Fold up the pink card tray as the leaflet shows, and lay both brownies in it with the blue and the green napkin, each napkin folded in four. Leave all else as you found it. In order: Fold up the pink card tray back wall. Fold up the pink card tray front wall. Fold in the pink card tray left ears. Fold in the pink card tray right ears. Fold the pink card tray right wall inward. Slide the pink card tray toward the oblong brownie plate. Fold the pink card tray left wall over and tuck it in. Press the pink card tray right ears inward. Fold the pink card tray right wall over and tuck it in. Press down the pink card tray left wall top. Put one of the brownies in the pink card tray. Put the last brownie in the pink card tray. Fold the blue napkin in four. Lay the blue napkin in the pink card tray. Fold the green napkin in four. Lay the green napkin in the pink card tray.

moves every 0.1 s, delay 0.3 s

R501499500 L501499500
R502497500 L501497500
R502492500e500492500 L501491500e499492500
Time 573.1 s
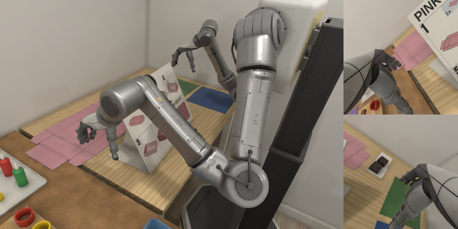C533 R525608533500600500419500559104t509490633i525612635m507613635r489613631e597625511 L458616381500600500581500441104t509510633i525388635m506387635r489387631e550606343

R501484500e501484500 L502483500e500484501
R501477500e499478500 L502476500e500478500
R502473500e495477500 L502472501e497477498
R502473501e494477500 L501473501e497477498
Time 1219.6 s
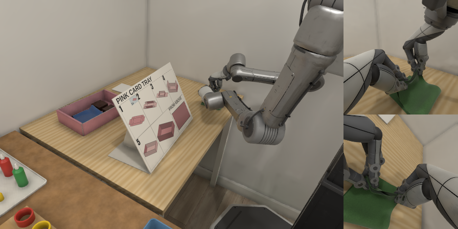C533 R576646543517598513422505562000t517544635i525556636m506555636r489551632e671596494 L566646524538571560551538423000t517459636i526447635m507446636r489449632e580600392

R494508503t503523491 L495507501t502484495
R494508503t503523491 L495507501t502484495
R496506501t502523491 L496505501t502485495
R498505500t502523491 L498504500t502482494i497509496
R499504500t502523491 L499503499t502485495i497508497
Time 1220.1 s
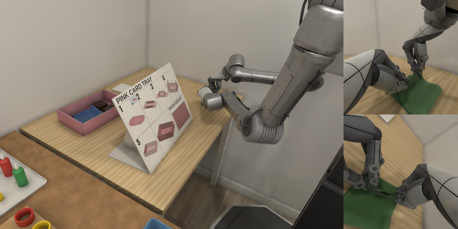C533 R575648543517598513422505562000t517544635i525556636m506554636r489551632e670596495 L565648525538570560551538423000t517459636i526447635m507446636r489449632e578600393

R499502500t502523491 Lt502484495
Rt502523491 Lt502484495
Rt502523491 Lt502485495
Rt502523491 Lt502485495i498508497
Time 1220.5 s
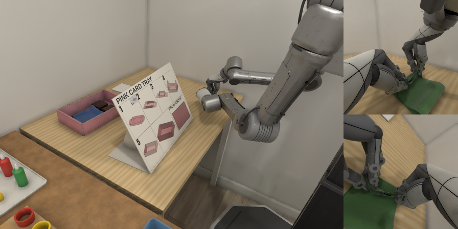C533 R573651544517598513422505562000t517544635i525556636m506554636r489551632e668596495 L564650525538570560551538423000t517459636i526447635m507446636r489449632e577600395

Rt502522491 Lt502485495
R499499500t502516493i497488495m500495496r500503500 L499498500t501489496i498504498m500502498r500497500
R498499501t501508497i499494497m500498498r500504500 L498498501t501492498i498502499m500501499
R498499501t500498499i499503499m500504499r500508500 L498498501t500498499i499496500m500496499r500493500
R498499501t500499500i499500499m500502499r500504500 L499497501t501496499i500497500m500498499r500497500
R497498501t499495501i498503499m500505500r500505500 L499497501t500498498i500493499m500495499r500495500
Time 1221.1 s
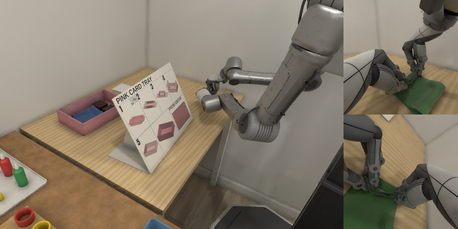C533 R573651544517598513422505562000t517544635i525556636m506555636r489551632e668596495 L564651525538571560551538423000t517459636i526446636m507446636r489449632e576600395

R497498501 L499497502t501495498i501492500m500499500r500499500
R498499501t499494500i500506499m500506500r500506500 L498498501t500500498i500492497m500496500r500496500
R498499501t500499500i501502500m500501500r500502500 L499498501t500502500i500496500m500498501r500498500
R498499501t500497500i501503501m500503500r500504500 L499498501t499506500i500497500m500495500r500495500
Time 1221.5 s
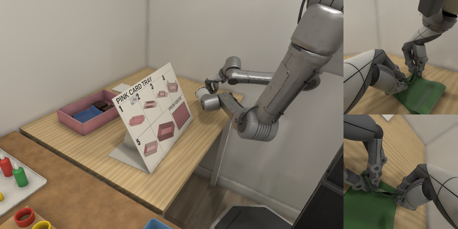C533 R572651545517598513422505562000t517542634i525558635m506558635r489558631e666596495 L563650526538571560551538423000t517458635i525444636m507443635r489443631e576599396

R497499501 L499497502t499505501i500499501m500496500r500496500
R498499501t499495500i500505500m500505500r500505500 L498497501t499507500i500496500m500493500r500493500
R497499501t499493500i500508500m500508500r500508500 L498498501t499509500i500493500m500492500r500491500
R497499501t499492500i500509500m500509500r500509500 L497498502t498509500i500491500m500491500r500491500
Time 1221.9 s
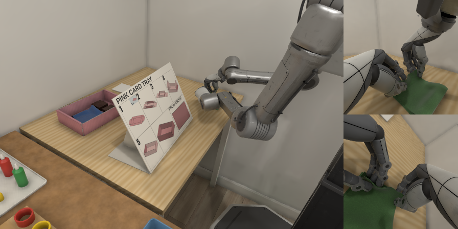C533 R571651546517598513422505562008t516538635i525563635m506563635r489563631e665595496 L562649527538571560551538423005t517459634i525436635m507439635r489439631e575599397

R495498502r500506500 L496498502
R495498502 L495498502
R495498502 L496499501
L498499500t500501500
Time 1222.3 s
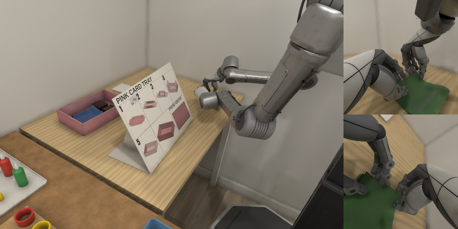C533 R569651547517598513422505562024t515531635i525571636m506571635r489572631e664595496 L561649529538570560551538423024t515469634i525429635m507429635r489428631e574599398

hold
R500499499
R500499499 L500499499
L500498499
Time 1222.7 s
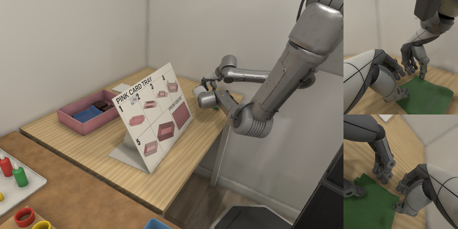C533 R567650548517598513422505562029t515528635i525574636m506574635r489574631e662594497 L560649530538570560551538423029t515472634i525426635m507426635r489426631e572598399

R500496499 L501493498
R500492499 L502487497
R501489499 L503484496
R501490498 L504485494501500501500t500501500i500499500m500499500r500499500
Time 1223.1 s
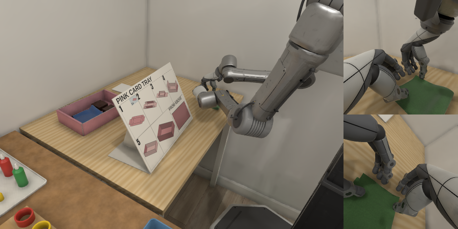C533 R567650548517598513422505562030t515528635i525574636m506574635r489574631e662594497 L560648530538570560551538423030t515472634i525426635m507426635r489426631e572598399

R502493497500501501500 L508488486502501505500
R504496496499501501500 L513492477504501509500t500502500i500499500m500498500r500498500
R506497495499501501500 L516493471505501511500
R505496495499501502500 L516494470505501511500t500502500i500498500m500498500r500498500
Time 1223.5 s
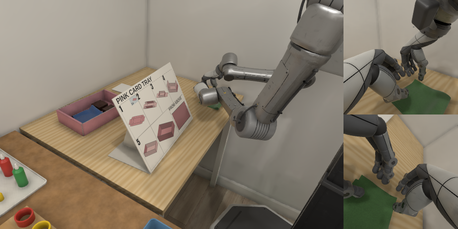C533 R567648548517598513422505562030t515528635i525574636m506574635r489574631e662594498 L560644529538571560551538423030t515472634i525426635m507426635r489426631e575599396

R505497496499501502500e505500501 L516495471505502511500
R505498496499501501500 L516495472505502511500t500502500i500498500m500498500r500498500
R504499493498502502500 L516495472505502511500
R503500489497503504500 L516495471505502511500t500502500i500498500m500498500r500498500
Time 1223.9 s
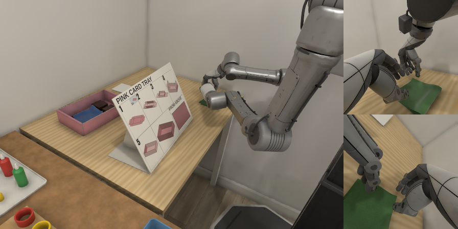C533 R569646546515598511423504563030t515528635i525574636m506574635r489574631e664595496 L566640518528572563543549425034t514474634i525424635m507424635r489424631e583602384

R503501488497503504500 L516494471505501511500
R503501488498503504500 L515495470505501511500t500502500
R503501489498503504500 L512496468504500510500t500501500
R503502489497503504500 L507497466503498508500t500501500i500499500m500499500r500499500
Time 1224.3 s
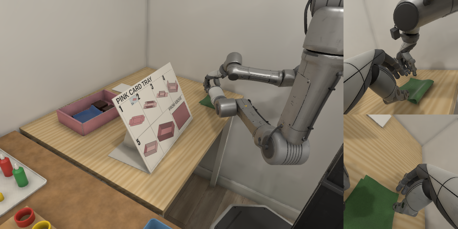C533 R570646544511599508424503565030t515528635i525574636m506574635r489574631e667596495 L572638506518571568532561427038t514476634i525422635m507422635r489421632e590602371

R503502488497502504500 L504497464503496507500
R502502489497502503500 L504497464503496508500t500501500r500499500
R502504491498502503500 L505497464503497508500
R502506495499502502500 L505496465503497507500t500501500i500499500m500499500r500499500
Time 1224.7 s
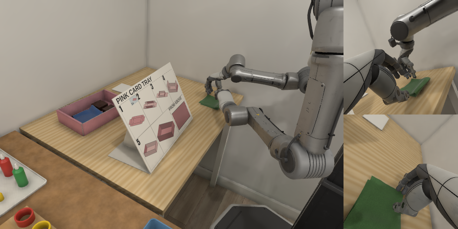C533 R572647539506600504427502568030t515528635i525574636m506574635r489574631e670598490 L576636493507569572523569431040t514478634i525421635m507421635r489420632e598600358

R502507496499502502500 L504497464503496507500
R501506497 L504497466503496507500
R501503498499501501500 L503498479
L501499492
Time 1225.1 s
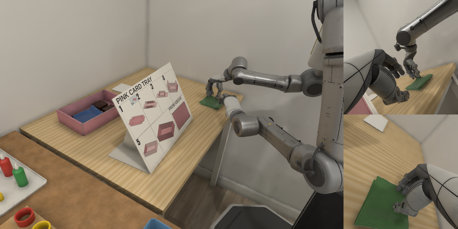C533 R572649536502600501429501570030t515528635i525574636m506574635r489574631e671599486 L577635478496566575519574435042t514478634i525420635m507420635r489419632e607596346

hold
hold
L501500500500500501500
R501499498
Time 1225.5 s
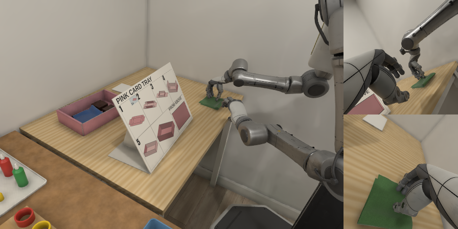C533 R572650535500600499430501572030t515528635i525574636m506574635r489574631e671599485 L578634469489564576516577438043t514479634i525419635m507419635r489419632e612592339

L501499499500500500500
R501499498
hold
hold
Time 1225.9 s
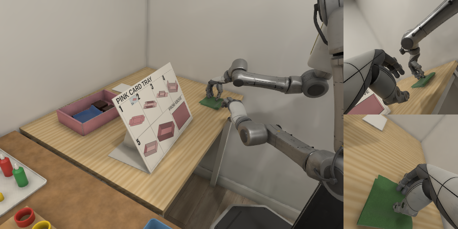C533 R572651535500600499430501572030t515528635i525574636m506574635r489574631e671599485 L578634469488564576516577438043t514479634i525419635m507419635r489419632e612592339

hold
R500501499 L502498485501498503500t500501500r500499500
R501504499501500501500 L503497470502497506500
R501505499 L498497462501494504500
R501505498501500501500 L490497462500492501500
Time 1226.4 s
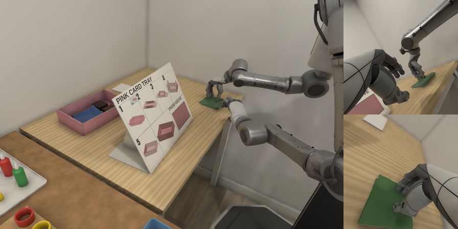C533 R572651535500600499430501571030t515528635i525574636m506574635r489574631e672599485 L577634469489564576516577438043t514479634i525419635m507419635r489419632e612592339

R500504499 L485498464499491500500
R500503500 L484498464499491500500
R500502500 L485497464499491500500
R501501499 L486498463498491499500
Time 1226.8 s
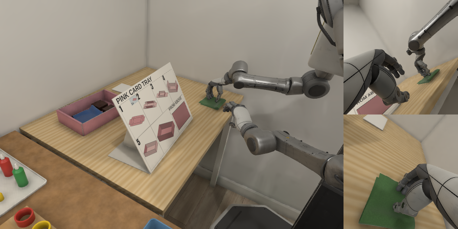C533 R572653534499600500430499571030t515528635i525574636m506574635r489574631e672599484 L576633456480562575517578440044t514479634i525419635m507419635r489418632e619586330

R505500498 L485497463498491499500
R509500496 L485497463499491500500
R514500494500499500500t500499499 L485497464499491500500
R518500491i499500500 L486498464498491500500
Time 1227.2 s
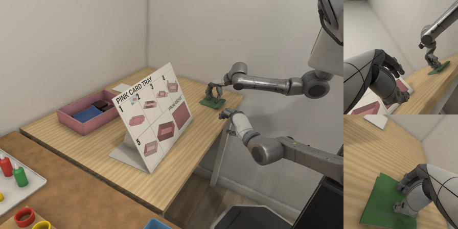C533 R572654534499600501430499571030t515528635i525574636m506574635r489574631e672599484 L569632440471564571525577441044t514479634i525419635m507419635r489418632e626580324

R520500491500499500500 L486498464498491500500
R521500491500499500500t500499500e522500496 L485497464499490499500
R520500491500499500500i500499500 L482497466498490498500
R519500491500498500500r500499500 L480496468497489498500
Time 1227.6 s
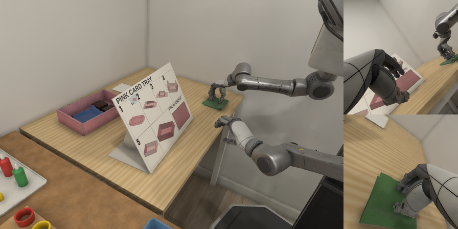C533 R577654532499600501429499571030t515528634i525574636m506574635r489574631e677600482 L562631425463566565533575443044t514479634i525419635m507419635r489418632e633573319

R520501491t500504499i500496499m500498499r500495500 L479495469497488497500
R519500491t500509498i500494498m500497499r500494500 L478495469497488497500
R514500493t500508499i500495499 L478495469496489497500
R509500496500499500500t500504500 L478495469496489496500
